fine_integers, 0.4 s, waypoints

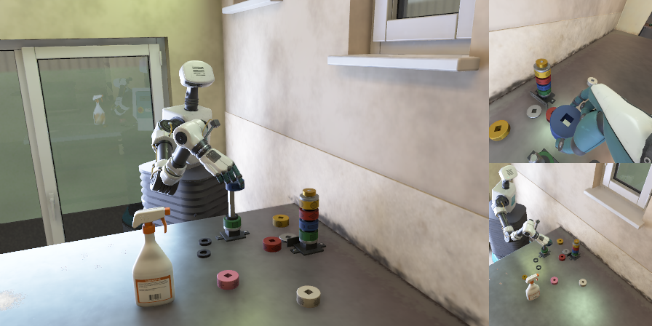R 617 -413 231, 14 46 -88, 96 -26 2, 40, tips 15 8 125, 15 80 125, 7 45 63, -10 43 56, -22 42 51. Base. Camera 1416 -1449 665, -57 78 -27, 81 58 -3
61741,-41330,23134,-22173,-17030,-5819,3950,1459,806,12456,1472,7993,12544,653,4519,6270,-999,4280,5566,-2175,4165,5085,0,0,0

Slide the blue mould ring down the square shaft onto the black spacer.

57087,-37188,24920,-22030,-17153,-5529,2449,1603,2990,12252,1682,5913,12229,656,4437,6325,-1012,4309,5549,-2135,4164,5082,6,-6,2
